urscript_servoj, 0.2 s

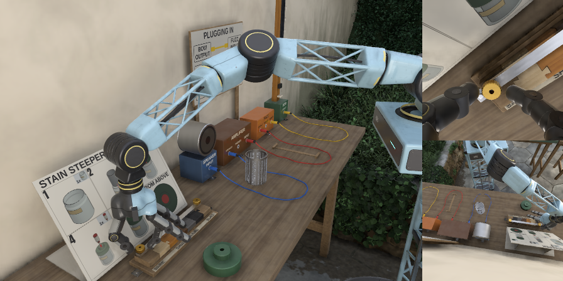R joints -2 79 56 63 -62 66 -153, 822 392 64, -1 0 -100, -88 -48 1, 33, tips 0 -29 176, 30 125 157, 0 27 178, -30 123 158. Torso joints 650. Camera 452 1069 690, 21 -89 -40, -97 -22 -3
servoj([-0.0421, 1.3838, 0.9760, 1.0941, -1.0856, 1.1581, -2.6645])
rq_move(200)
set_thumb([0.000, -0.029, 0.176])
set_index([0.030, 0.125, 0.157])
set_middle([0.000, 0.027, 0.178])
set_ring([-0.030, 0.123, 0.158])
set_torso([0.650])

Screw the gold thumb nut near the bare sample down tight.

servoj([-0.0514, 1.3856, 0.9659, 1.0817, -1.0775, 1.1642, -2.6207])
rq_move(199)
set_index([0.030, 0.124, 0.157])
set_ring([-0.030, 0.125, 0.156])
